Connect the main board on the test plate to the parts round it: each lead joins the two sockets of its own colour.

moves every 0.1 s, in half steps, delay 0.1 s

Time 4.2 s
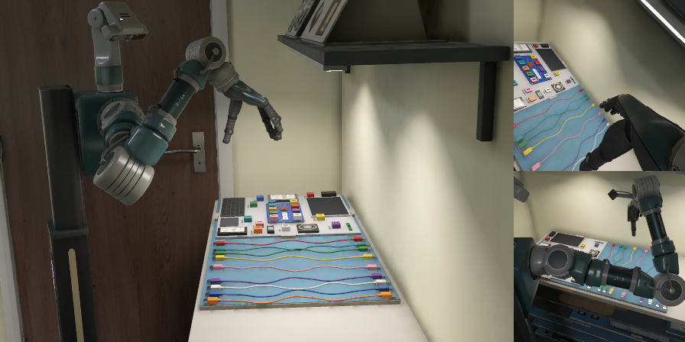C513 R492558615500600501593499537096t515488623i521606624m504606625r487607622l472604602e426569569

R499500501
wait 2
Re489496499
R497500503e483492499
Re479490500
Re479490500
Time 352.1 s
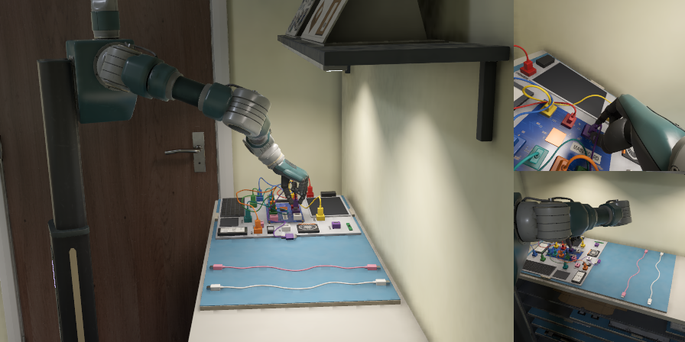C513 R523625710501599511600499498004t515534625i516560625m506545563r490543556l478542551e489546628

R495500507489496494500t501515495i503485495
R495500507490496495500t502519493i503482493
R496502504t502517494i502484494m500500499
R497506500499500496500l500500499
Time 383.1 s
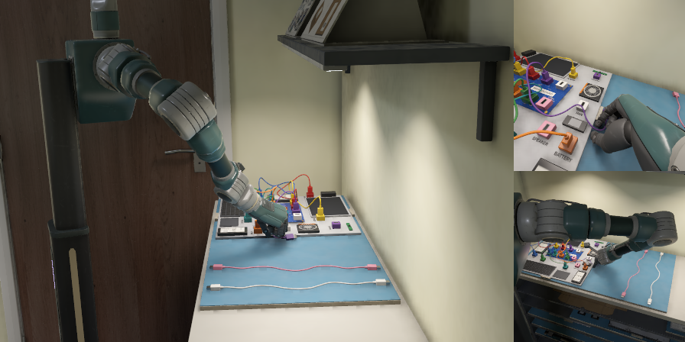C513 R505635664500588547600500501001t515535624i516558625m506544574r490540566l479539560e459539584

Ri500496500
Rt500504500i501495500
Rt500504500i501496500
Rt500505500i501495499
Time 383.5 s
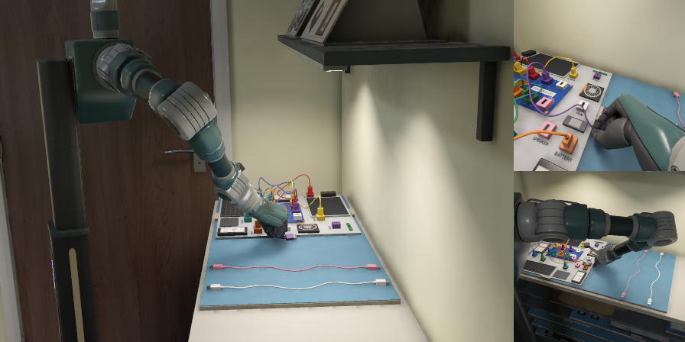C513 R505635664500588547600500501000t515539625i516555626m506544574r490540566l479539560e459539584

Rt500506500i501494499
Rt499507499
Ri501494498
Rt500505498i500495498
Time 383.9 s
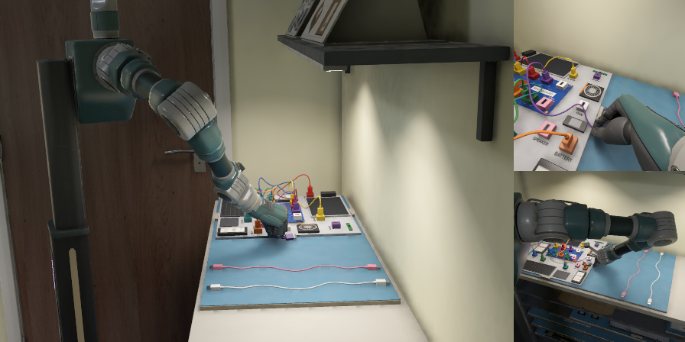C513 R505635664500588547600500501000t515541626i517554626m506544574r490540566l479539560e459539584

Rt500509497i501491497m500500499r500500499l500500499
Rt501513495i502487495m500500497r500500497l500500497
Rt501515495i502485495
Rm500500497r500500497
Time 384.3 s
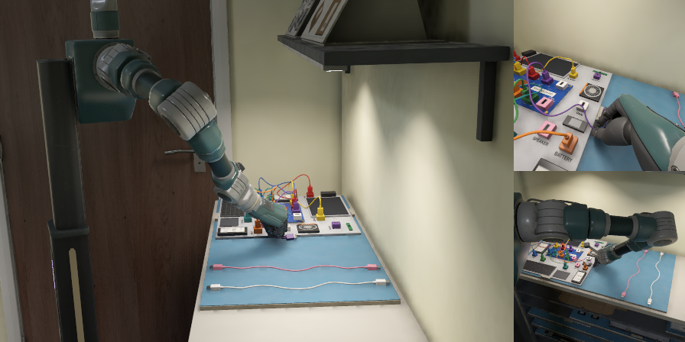C513 R505635664500588547600500501000t515541625i516553626m506544572r490540564l479539558e459539584

Rm500500497r500500497l501501497
Rm500500497
Ri502487495m500500497r500500497
Rm500500497r500501497l500500498
Rm500500497l500500498
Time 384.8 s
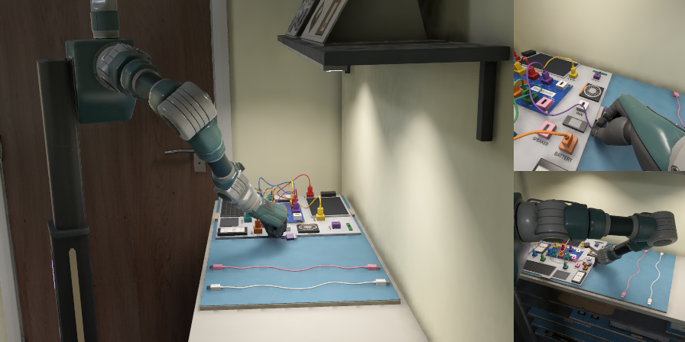C513 R505635664500588547600500500000t515541625i517551626m506544568r490540561l479540555e459539584

R497494500m500500497r500501497l500500498
R499484499499500501500m500500497l500501498
R503476495492500500500m500501498r500501498
R507472493477500499500e510478502
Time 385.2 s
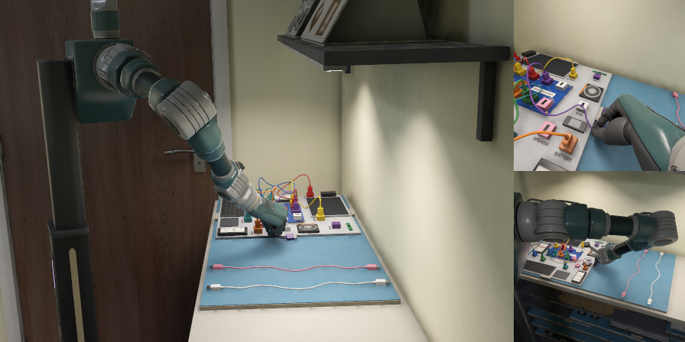C513 R505634664500588547600500500000t515542625i516552626m506544564r490541557l479540552e458538583

R510474496469500498500t502515495m500501499r500501499l500501499
R511476498465500499500r499501499
R510482496465500499500
R512484495465500499500r500501500
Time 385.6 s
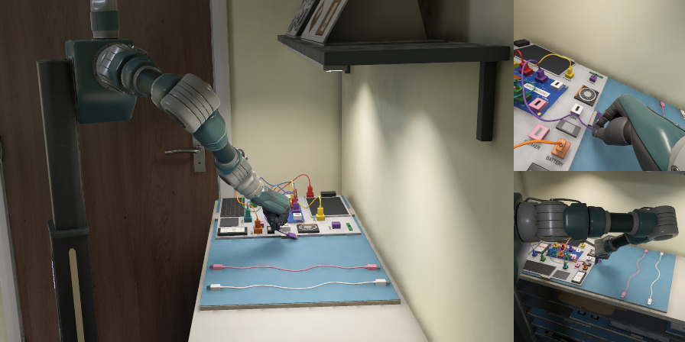C513 R507629662500596529600500500000t514542625i517551626m506545563r490542556l478542551e461534584

R514488495466500498500r500501500
R516490497467500500500
R516492497469500501500
R516492497473500500500
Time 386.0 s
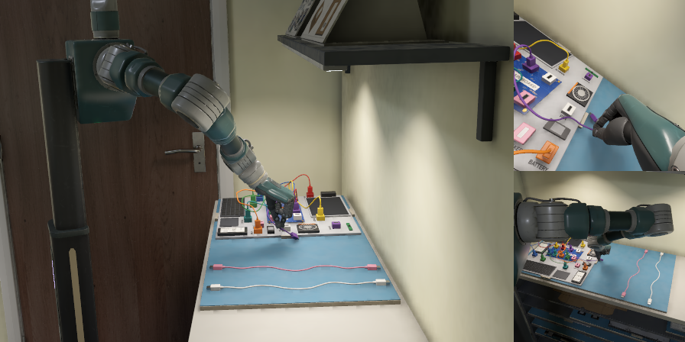C513 R510627660500600506600500501000t513542625i517551626m506545563r490543556l478542551e466535589

R510494496482500498500
hold
R499500499497500500500
hold
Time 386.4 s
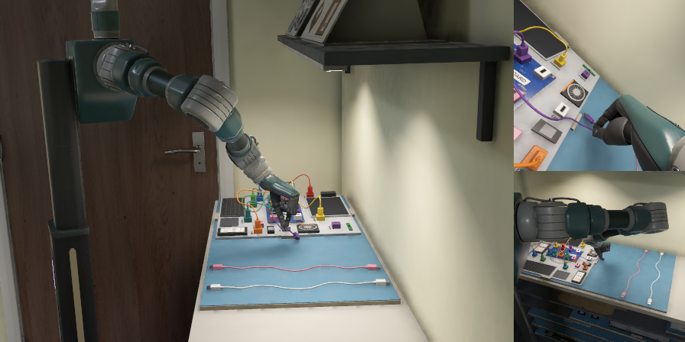C513 R513626658500600492600500501000t513542625i517551626m506545563r490543556l478542551e470536592

hold
hold
hold
hold
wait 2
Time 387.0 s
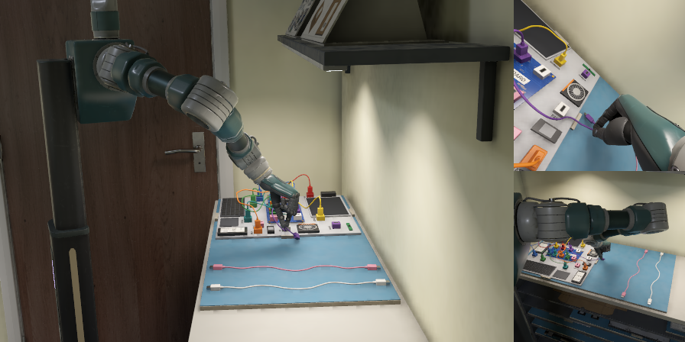C513 R513626658500600492600500501000t513542625i517551626m506545563r490543556l478542551e470536592

hold
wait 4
R500484500496500498500
R503470497492500500500
R508460490484500501500e506480500
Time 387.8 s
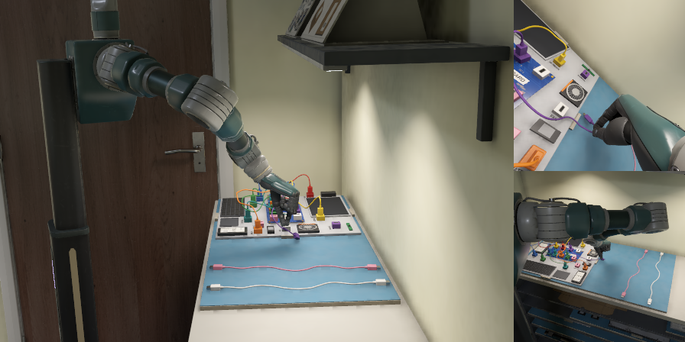C513 R513624658500599490600500501000t513542625i517551626m506545563r490543556l478542551e470536592

R512458484480500499500
R514464480483500499500
R511476479487500501500t502506498i501495499m500500501l500500501
R506488486t502503498i501498499m500499504r500499503l501499503
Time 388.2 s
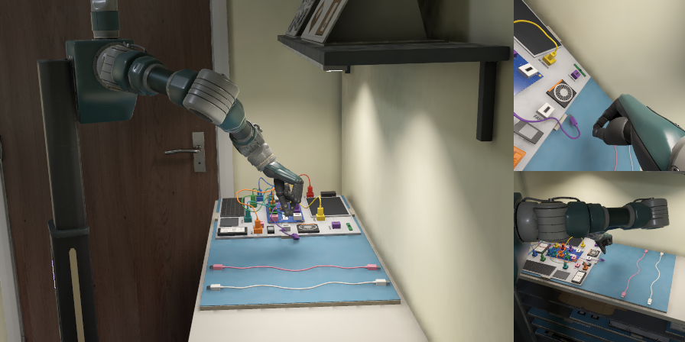C513 R516617654500598479600500501000t513542625i517551626m506545563r490543556l478542551e471532592

Rm500499506r500498505l501498504
R499500501499500499500t501504498i501496499m500499506r500498505l501498504
R497500503t501505498i501495499m500500503
Rr500500501
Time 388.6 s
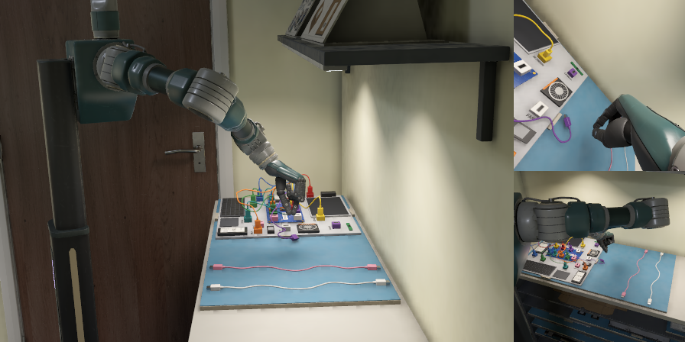C513 R517616652500597476600500501000t514541624i517553626m506544569r490541561l479540555e471532592

Rm500500499r500500499
Rl500500499
hold
Rt501505498i500497499
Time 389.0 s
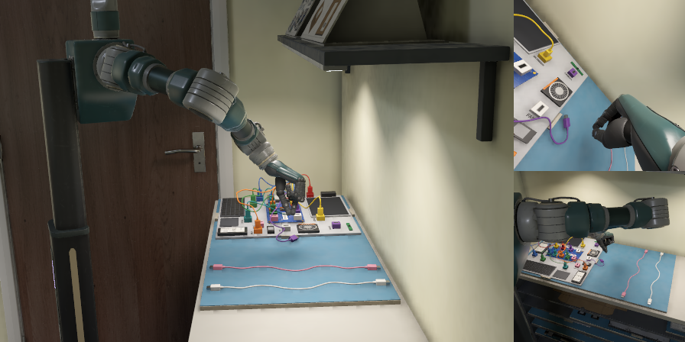C513 R517616653500597476600500501000t514541624i518551626m506544569r490541561l478540555e471532592

hold
hold
hold
hold
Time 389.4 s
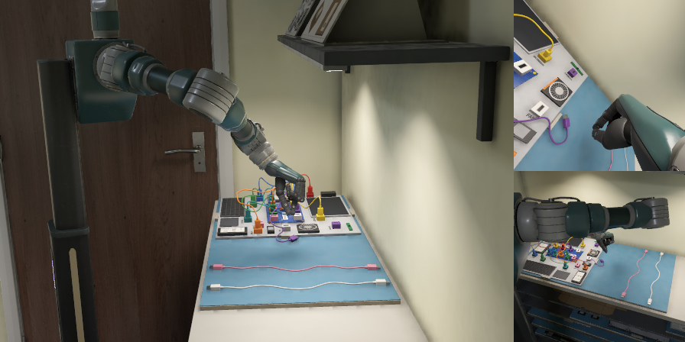C513 R517616653500597476600500501000t514540624i517551625m506544568r490541560l478540555e471532592

Rt501505498
Ri501498499
hold
Rt501505498i500500499
